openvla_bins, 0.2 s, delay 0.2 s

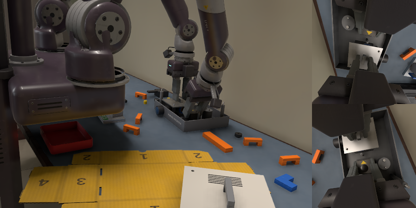R 117 25 981, -24 68 69, 91 -8 40, 36. L 83 -26 1047, -6 95 31, -91 7 -41, 26. Base. Camera 360, 6 -95 -31

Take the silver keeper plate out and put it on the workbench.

128 128 128 128 128 128 71 128 129 129 128 128 128 70 128 128 128
